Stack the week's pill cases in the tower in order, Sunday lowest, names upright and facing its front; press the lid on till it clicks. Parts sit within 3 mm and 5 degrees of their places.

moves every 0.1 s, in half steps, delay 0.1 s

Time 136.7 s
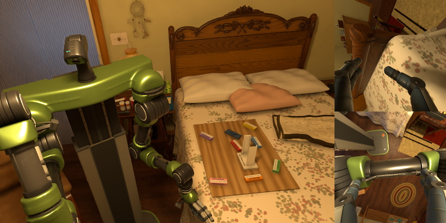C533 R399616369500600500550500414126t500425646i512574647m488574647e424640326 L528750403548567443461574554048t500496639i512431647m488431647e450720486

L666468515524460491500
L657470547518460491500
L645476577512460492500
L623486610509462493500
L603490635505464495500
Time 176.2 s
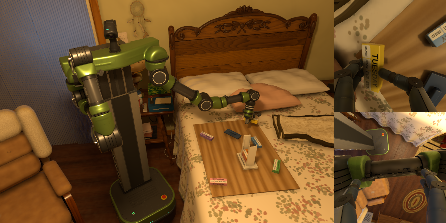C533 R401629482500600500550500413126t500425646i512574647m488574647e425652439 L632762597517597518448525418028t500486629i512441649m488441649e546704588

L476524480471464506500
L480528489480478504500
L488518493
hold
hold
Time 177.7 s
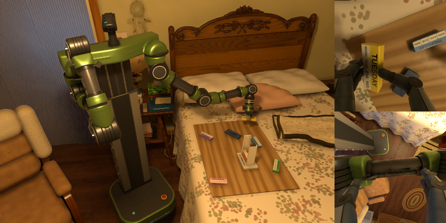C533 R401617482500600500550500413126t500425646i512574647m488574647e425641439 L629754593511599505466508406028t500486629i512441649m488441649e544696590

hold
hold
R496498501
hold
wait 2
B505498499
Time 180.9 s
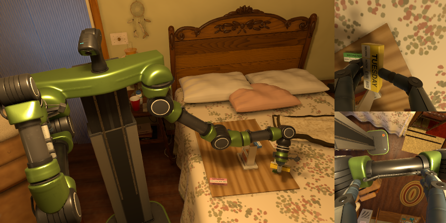C533 R395616393500600501537501407126t500425646i512574647m488574647e413639349 L636753472511599503453508412028t500486629i512441649m488441649e551694481

hold
hold
hold
hold
hold
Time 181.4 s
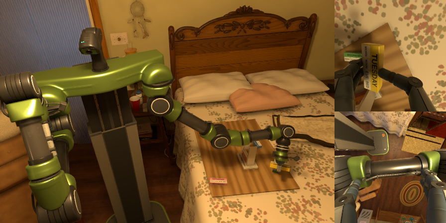C533 R395616394500600500537500407126t500425646i512574647m488574647e413640349 L636753472511599503453508412028t500486629i512441649m488441649e551694481

hold
hold
hold
hold
hold
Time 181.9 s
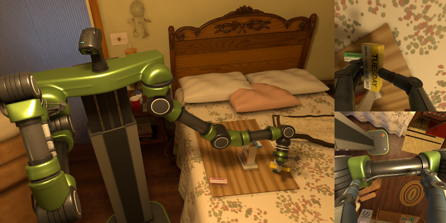C533 R395616395500600500537500407126t500425646i512574647m488574647e413640349 L636753473511599503453508412028t500486629i512441649m488441649e551694481

L501474510505478505500
L505450524512454507500
L509424537518428512500
L508410543520412513500
L504402549522400512500
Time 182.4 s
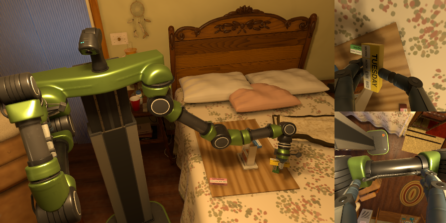C533 R395616395500600500537500407126t500425646i512574647m488574647e413640349 L637745476504599512477513403028t500486629i512441649m488441649e552693482

L499400554522396510500
L489406563520394511500
L478416575515394510500
L466432585513394509500
L458446593513394509500
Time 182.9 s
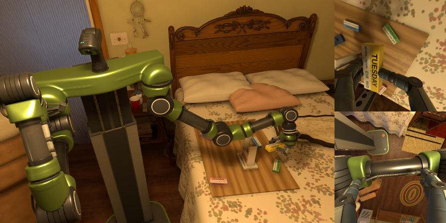C533 R395616394500600500537500407126t500425646i512574647m488574647e413640349 L635727489483596521545527415028t500486629i512441649m488441649e553691485

L451466597512394507500
L446486601510394505500
L441514600509398504500
L440540594507404502500
L443556583506416500500
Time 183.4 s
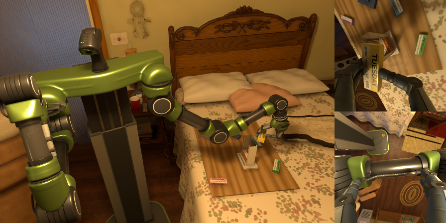C533 R395616395500600500537500407126t500425646i512574647m488574647e413640349 L625723509467594508589534470028t500486629i512441649m488441649e547696493

L451556568506432498500
L467540543504456499500
L481520522
hold
hold
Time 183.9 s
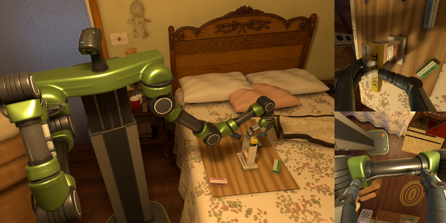C533 R395616395500600500537500407126t500425646i512574647m488574647e413640349 L617732519466594498594534506028t500486629i512441649m488441649e541701496

hold
hold
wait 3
L496500501500500494500
L494504502501500487500
L492508502
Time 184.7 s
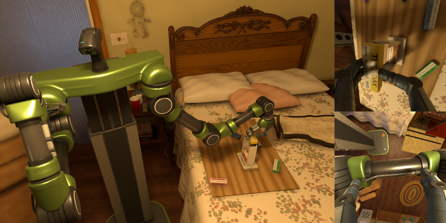C533 R395616395500600500537500407126t500425646i512574647m488574647e413640349 L617733519469595498595531506028t500486629i512441649m488441649e540703496

L494512502
L497516503
L499520502
L498524501
L498526501
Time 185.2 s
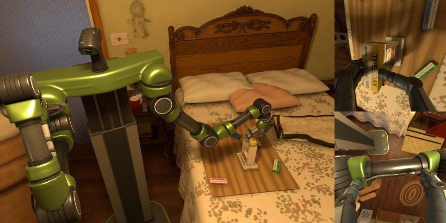C533 R395616395500600500537500407126t500425646i512574647m488574647e413640349 L617736520471596498596529506028t500486629i512441649m488441649e538704495

L498534501
L496546501
L496568501
L496588501
L498594501
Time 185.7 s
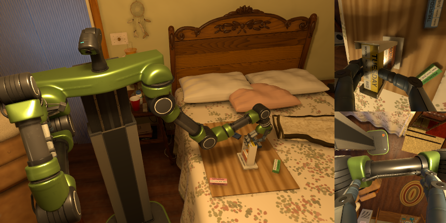C533 R395616395500600500537500407126t500425646i512574647m488574647e413640349 L617748520471596498595529506028t500486629i512441649m488441649e535706494

L498590501
L498574501
L496560501
L496542501
L496526501
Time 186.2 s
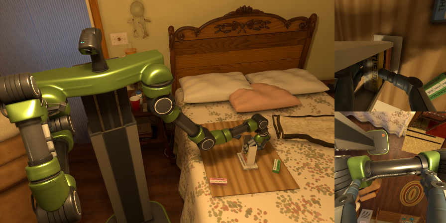C533 R395616395500600500537500407126t500425646i512574647m488574647e413640349 L617763520471596498595529506028t500486629i512441649m488441649e534708494

L498512501
hold
hold
hold
Lt500506505i500496500m500496500
Lt500511509i500497501m500497501
